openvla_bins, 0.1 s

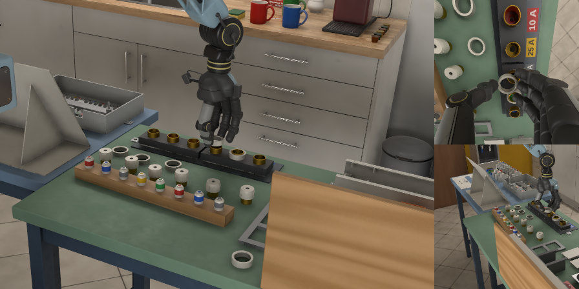R -6 -25 1593, -6 90 42, 52 -34 79, 39, tips 0 -29 176, 30 25 177, 0 32 179, -30 25 177. Camera 742, 5 -90 -43

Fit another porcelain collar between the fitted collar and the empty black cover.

129 128 131 129 117 123 40 128 128 128 128 128 128 128 128 128 128 128 128
